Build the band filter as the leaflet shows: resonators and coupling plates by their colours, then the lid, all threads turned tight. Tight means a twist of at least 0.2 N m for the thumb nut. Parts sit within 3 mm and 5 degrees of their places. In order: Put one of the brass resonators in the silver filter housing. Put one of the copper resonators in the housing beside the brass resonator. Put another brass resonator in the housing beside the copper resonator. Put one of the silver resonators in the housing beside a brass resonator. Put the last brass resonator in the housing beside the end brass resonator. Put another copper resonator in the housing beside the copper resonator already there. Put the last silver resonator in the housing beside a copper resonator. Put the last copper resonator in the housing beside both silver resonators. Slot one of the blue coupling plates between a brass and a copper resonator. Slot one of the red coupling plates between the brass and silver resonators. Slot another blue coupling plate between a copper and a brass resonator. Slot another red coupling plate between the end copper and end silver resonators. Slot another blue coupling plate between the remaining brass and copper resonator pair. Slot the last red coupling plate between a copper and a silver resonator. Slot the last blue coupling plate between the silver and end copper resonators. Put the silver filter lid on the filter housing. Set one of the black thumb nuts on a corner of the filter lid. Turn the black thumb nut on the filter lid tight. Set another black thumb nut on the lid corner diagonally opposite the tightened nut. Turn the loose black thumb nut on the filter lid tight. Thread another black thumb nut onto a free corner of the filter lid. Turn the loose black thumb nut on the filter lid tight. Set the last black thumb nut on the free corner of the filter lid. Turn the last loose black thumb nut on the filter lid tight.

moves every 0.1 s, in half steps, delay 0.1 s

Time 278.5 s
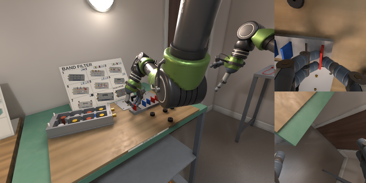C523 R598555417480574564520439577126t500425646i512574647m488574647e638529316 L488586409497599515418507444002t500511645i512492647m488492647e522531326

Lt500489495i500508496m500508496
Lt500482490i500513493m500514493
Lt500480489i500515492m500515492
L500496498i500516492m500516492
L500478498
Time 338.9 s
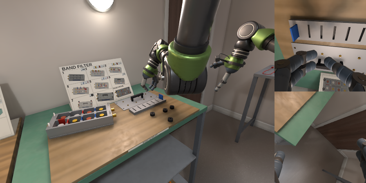C523 R598555417480574564520439576126t500425646i512574647m488574647e638529316 L514572431496596529415512449013t500516645i512486647m488486647e528528336

L593514536476494497500
L569522525480496498500
L542518513
L520510506494498498500
hold
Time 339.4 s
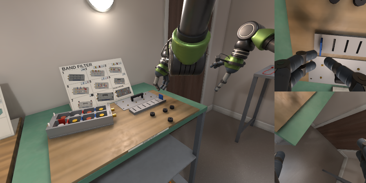C523 R598555417480574564520439577126t500425646i512574647m488574647e638529316 L530575438497599515417506444013t500516645i512486647m488486647e534519353

hold
hold
hold
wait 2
L498500496
hold
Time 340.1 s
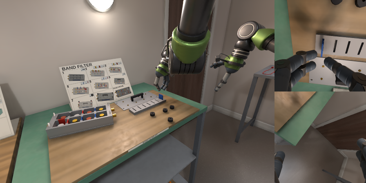C523 R598555417480574564520439577126t500425646i512574647m488574647e638529316 L530575438497599515417506444013t500516645i512486647m488486647e534518354

hold
hold
hold
L500518500
L500538502
L500548502
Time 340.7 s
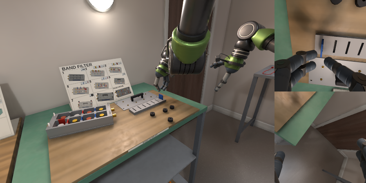C523 R598555417480574564520439577126t500425646i512574647m488574647e638529316 L530577438497599515417506444013t500516645i512486647m488486647e534518354

L500544500
L498536498
L498530496
hold
L500510496
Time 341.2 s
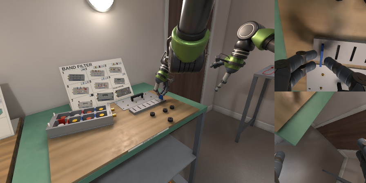C523 R598555417480574564520439577126t500425646i512574647m488574647e638529316 L530585438497599515417506444013t500516645i512486647m488486647e534517355

hold
hold
hold
Lt500497500i500504500m500505500
Lt500496500i500505500
Lt500496500i500505500m500506500
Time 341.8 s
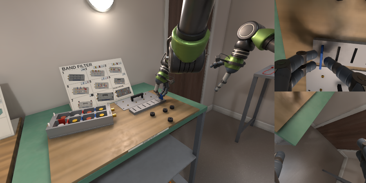C523 R598555417480574564520439577126t500425646i512574647m488574647e638529316 L530586438497599515417506444010t500514645i512487647m488487647e534517355

Lt500496500i500505500m500506500
Lt500496500i500505500m500506500
Lt500496500i500505500
Lt500493497i500505498m500506497
Lt500486492i500510494m500511493
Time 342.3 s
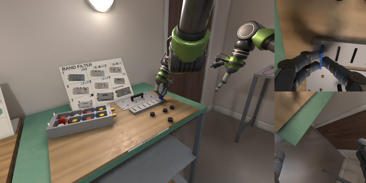C523 R598555417480574564520439577126t500425646i512574647m488574647e638529316 L530586438497599515417506444001t500511646i512493647m488493648e534517355

L500496498t500480488i500515491m500516491
L500478498
L498454498t500482491i500515493
L494426496504500500500
L484406490510502502500
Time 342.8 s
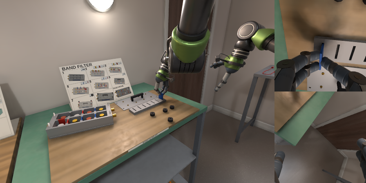C523 R598555417480574564520439577126t500425646i512574647m488574647e638529316 L530582438497599515417506444000t500508644i512493646m488494646e534517354

L454404479520504502500
L421414464528506503500
L389440448534508507500
L371466441534508509500
L361484437532508513500
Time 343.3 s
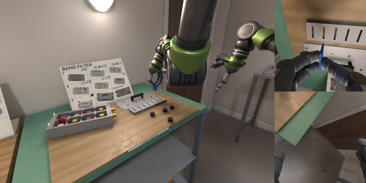C523 R598555417480574564520439577126t500425646i512574647m488574647e638529316 L517566433496595530415513448000t500508644i512493646m488494646e530524343

L359494437528508515500
L359498439524508517500
L361500439520508518500
L361500441514508520500
L361500441510508520500
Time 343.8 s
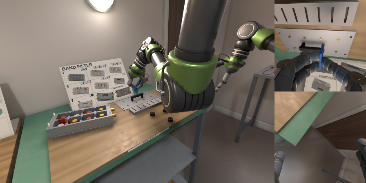C523 R598555417480574564520439577126t500425646i512574647m488574647e638529316 L492565423490588546412514455000t500508644i512493646m488494646e524532322

L361498441506508518500
L361498441502508516500
L361498441496508514500
L359498441492508512500
L359498441490508508500
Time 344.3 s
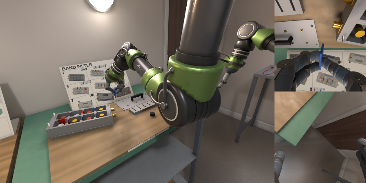C523 R598555417480574564520439577126t500425646i512574647m488574647e638529316 L461565410483585550408504462000t500508644i512493646m488494646e522533313

L359498443488508504500
L359498443484508500500
L357496443482508496500
L359498443480508490500
L359500443480508486500t500483491i500516492m500516492
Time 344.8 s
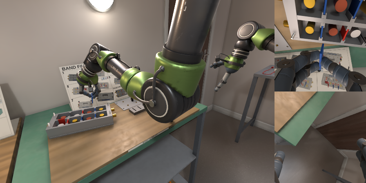C523 R598555417480574564520439577126t500425646i512574647m488574647e638529316 L433565399486590542405500467000t500508644i512493646m488494646e515532317

L369508447480508482500
L385516452482506482500
L413530464486506484500
L441538475490504486500
L470532485
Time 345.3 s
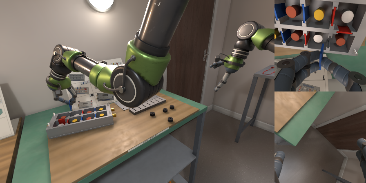C523 R598555417480574564519439577126t500425646i512574647m488574647e638529316 L410569390499595531404508472000t500508644i512493646m488494646e497526325

hold
hold
hold
L502498500
hold
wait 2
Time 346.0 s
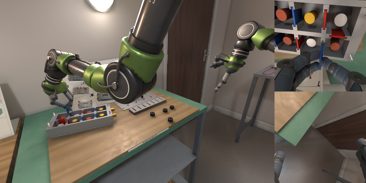C523 R598555417480574564519439576126t500425646i512574647m488574647e638529316 L407572389502596530404510472000t500508644i512493646m488494646e493524326

hold
hold
L504496498
hold
hold
L504498500
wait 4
L502502500498502498500
L502506500
L502508498
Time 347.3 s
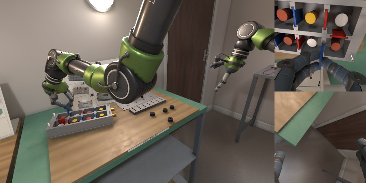C523 R598555417480574564519439576126t500425646i512574647m488574647e638529316 L407572389502596529404511473000t500508644i512493646m488494646e493524326

L504508496
L504508494
L504508494
L504508496
L504508496
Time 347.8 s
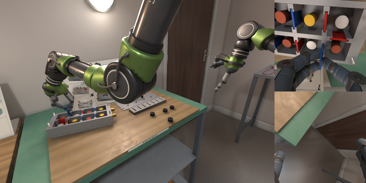C523 R598555417480574564519439576126t500425646i512574647m488574647e638529316 L408574388503596529404511473000t500508644i512493646m488494646e493524326

L502508500494500498500
L500508504490500496500
L498510508484500494500
L498512508482500494500
L500510506484500494500
